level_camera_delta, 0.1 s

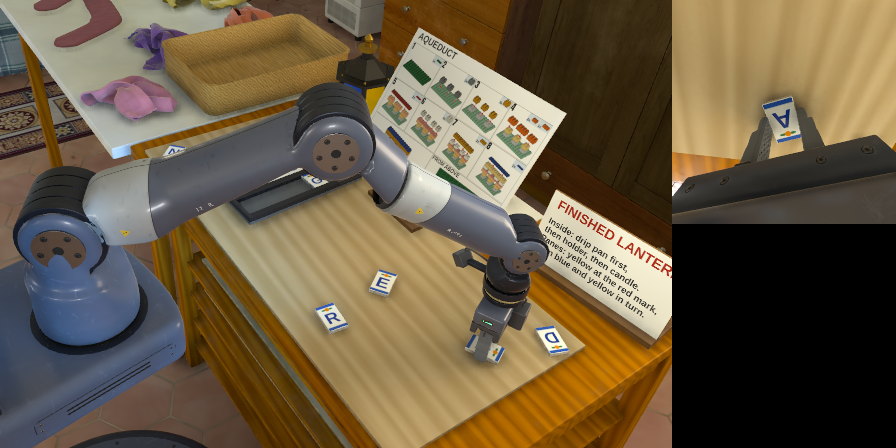R 301 854 738, -1 100 0, 51 1 86, 34. Base. Camera 878, 4 64 77, 100 -6 0

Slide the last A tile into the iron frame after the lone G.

R500483503500504500466
